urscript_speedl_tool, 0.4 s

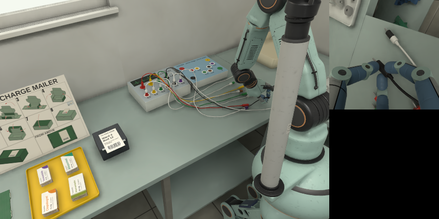R 455 732 904, 63 75 20, -70 67 -26, 11, tips 0 -18 146, 12 3 145, -11 2 144. Base. Camera 785, -4 65 76, 100 6 0

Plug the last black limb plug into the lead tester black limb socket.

speedl(in_tool([-0.128, -0.005, -0.165, -0.78, 0.04, -0.19]), a=5)
rq_move(255)
set_thumb([0.000, 0.000, 0.000])
set_index([0.000, 0.000, 0.000])
set_middle([0.000, 0.000, 0.000])
set_base([0.000, 0.000, 0.000])
